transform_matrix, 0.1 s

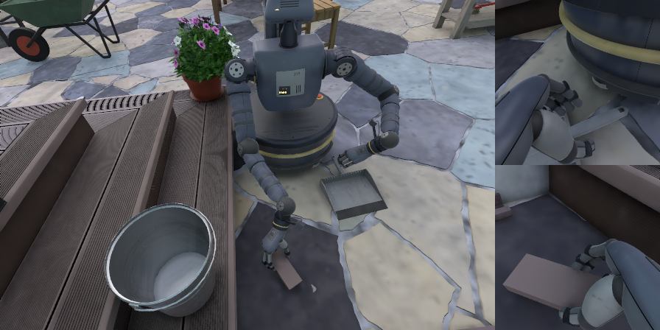R 721 -132 65, 38 21 -90, 49 -87 0, 54, tips 14 11 124, 23 80 125, 6 80 125, -10 43 56, -22 42 51. L 268 263 123, -42 -7 -91, -16 99 0, 50, tips 15 -15 124, 21 -79 125, 4 -80 125, -12 -80 122, -27 -82 109. Camera 1134 -191 1044, -69 -3 -72, 5 99 -9
right matrix: 0.785 0.486 0.383 0.721 0.437 -0.874 0.215 -0.132 0.439 -0.001 -0.898 0.065; gripper: 0.054; thumb: 0.014 0.011 0.124; index: 0.023 0.080 0.125; middle: 0.006 0.080 0.125; ring: -0.010 0.043 0.056; little: -0.022 0.042 0.051
left matrix: -0.894 -0.156 -0.420 0.268 -0.141 0.988 -0.068 0.263 0.425 -0.001 -0.905 0.123; gripper: 0.050; thumb: 0.015 -0.015 0.124; index: 0.021 -0.079 0.125; middle: 0.004 -0.080 0.125; ring: -0.012 -0.080 0.122; little: -0.027 -0.082 0.109

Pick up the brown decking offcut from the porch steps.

right matrix: 0.759 0.509 0.406 0.726 0.449 -0.861 0.240 -0.133 0.472 0.000 -0.882 0.056; gripper: 0.039; thumb: 0.017 0.047 0.116; index: 0.023 0.062 0.122; middle: 0.006 0.063 0.121; little: -0.021 0.041 0.051
left matrix: -0.894 -0.157 -0.419 0.268 -0.141 0.988 -0.068 0.263 0.425 -0.001 -0.905 0.122; thumb: 0.015 -0.014 0.124; middle: 0.004 -0.079 0.125; ring: -0.012 -0.081 0.122
